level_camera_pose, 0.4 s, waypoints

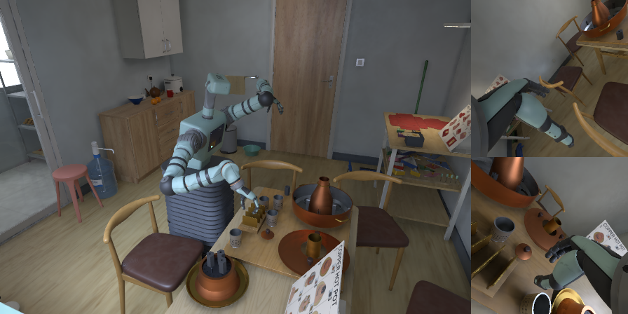R 50 745 1069, -2 100 -1, 88 1 -47, 38, tips 12 14 104, 18 65 105, 4 64 105. L 261 555 1947, 0 100 1, -88 0 47, 81, tips 13 10 103, 18 -89 104, 3 -90 105. Base. Camera 1658, -1 42 91, 100 1 0
R513686517498600499588501453038t500500500i500500500m500500500 L565639737500600501412500547081t500500500i500500500m500500500 B500500500

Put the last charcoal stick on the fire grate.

R533689549499600500596501471037 L565639737500600500412500547081
